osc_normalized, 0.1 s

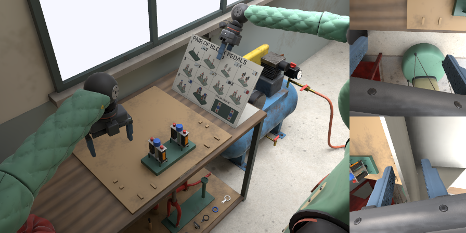R 826 -577 229, 4 50 -87, -7 -86 -50, 40. L 696 171 326, 2 -1 -100, -26 -97 0, 110. Camera 86 550 1050, 51 -55 -66, -74 -67 -1

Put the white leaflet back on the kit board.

[0.000, 0.000, 0.000, 0.000, 0.000, 0.000, 1.00, 0.000, 0.000, 0.000, 0.000, 0.000, 0.000, -1.00]
